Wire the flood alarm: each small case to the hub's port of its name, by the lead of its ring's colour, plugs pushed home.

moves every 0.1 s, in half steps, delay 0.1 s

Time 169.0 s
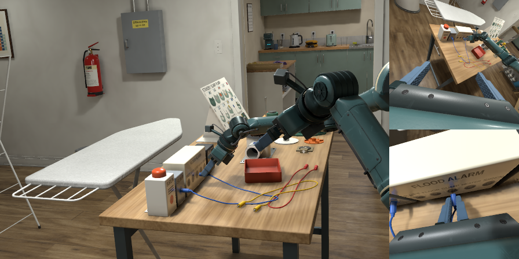C513 R498628638441578520532500595011e606584629 L541561493465554577580474554110e587583403

hold
R490500503
R483500506
R479502507
R479504509502500502500
R483504506
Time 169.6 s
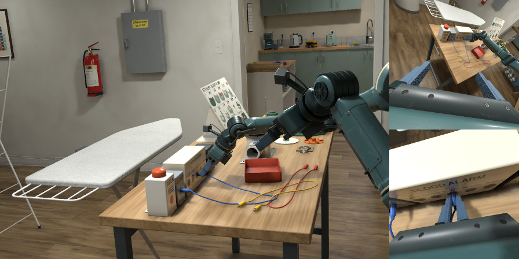C513 R496628639441578520532500595011e603584627 L541561493465554577580474554110e587583403

hold
hold
R494502503
R502500500
R504498500
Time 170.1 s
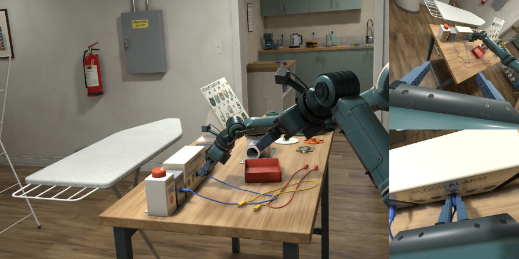C513 R496628639442579521533499595011e603584627 L541561493465554577580474554110e587583403

hold
hold
R504498498500500500515
hold
hold
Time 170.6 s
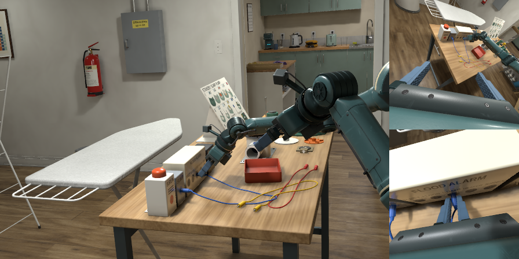C513 R496628639441578521532500595015e604584628 L541561493465554577580474554110e587583403

R500500502
hold
hold
hold
R513484494
R531468488500498500500
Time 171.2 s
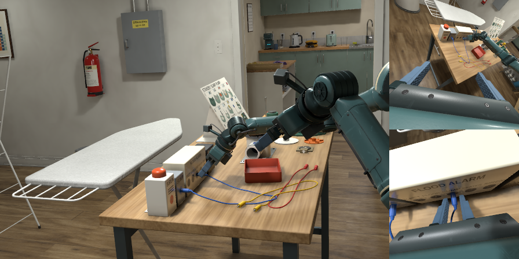C513 R496628639441578521532500595026e604584628 L541561493465554577580474554110e587583403

R545464474498488500500
R550470460498476500500
R545482454500468500500
R537496455500466500500
R531504456500466500500
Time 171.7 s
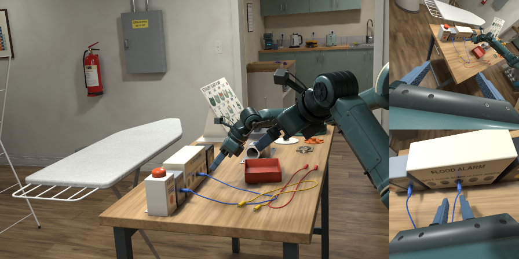C513 R507620631438577511518500598026e616581636 L541561493465554577580474554110e587583403

R531506458498464500500
R531504458498464500500
R531504458500466500500
R531504458500466500500
R533504458500466500500
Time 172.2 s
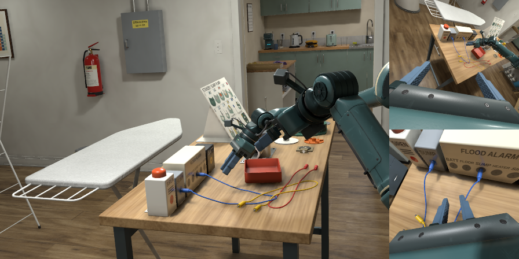C513 R516621619437577490484500599026e624578640 L541561493465554577580474554110e587583403

R533504458498466500500
R533506458498466498500
R531504460500466500500
R533504460500466500500
R533504458500466500500
